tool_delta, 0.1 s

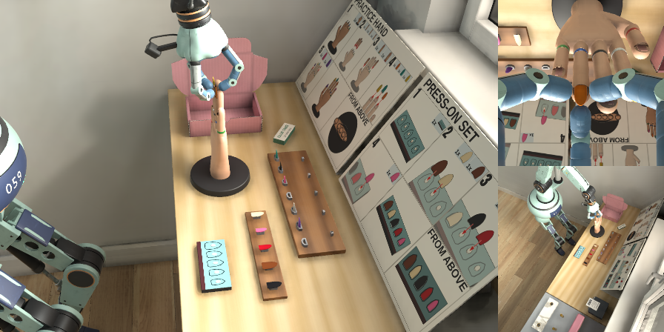R -57 518 879, 20 98 3, 35 -10 93, 18, tips 0 -17 133, 14 8 133, -16 9 132. Camera 747, 1 62 78, 100 -2 0

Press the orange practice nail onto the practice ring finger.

R500500500500500500501t500499500i501501500m501500500
